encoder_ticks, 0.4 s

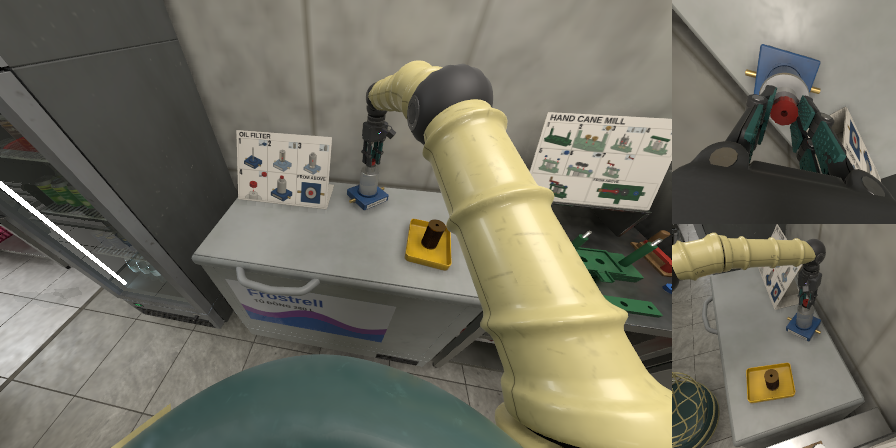R joints 116 -18 4 42 4 -73 154, 975 84 201, 0 -1 -100, -68 73 0, 31. Torso joints 665. Camera 130 20 657, 69 17 -70, 24 -97 0
3373,1840,2099,2529,2092,1217,3800,31,665

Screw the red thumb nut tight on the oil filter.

3372,1841,2100,2526,2092,1214,3794,47,665
